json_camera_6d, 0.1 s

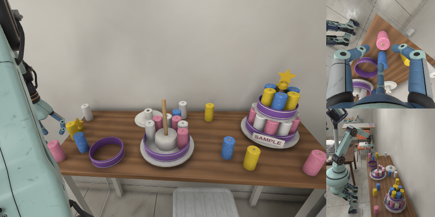R -433 101 669, 7 84 54, 5 -55 84, 58, tips 0 -37 147, 32 19 147, -32 19 147. Base. Camera 559, -7 -83 -55
{"arm": {"position": [-0.433, 0.101, 0.669], "rotation": [-0.996, 0.037, 0.080, 0.047, -0.548, 0.835], "gripper": 0.058, "thumb": [0.000, -0.037, 0.147], "index": [0.032, 0.019, 0.147], "middle": [-0.032, 0.019, 0.147]}, "base": [0.000, 0.000, 0.000]}

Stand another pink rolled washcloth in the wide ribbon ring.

{"arm": {"position": [-0.441, 0.115, 0.676], "rotation": [-0.998, 0.049, 0.046, 0.012, -0.548, 0.836], "gripper": 0.058, "thumb": [0.000, -0.037, 0.147], "index": [0.032, 0.019, 0.147], "middle": [-0.032, 0.019, 0.147]}, "base": [0.000, 0.000, 0.000]}
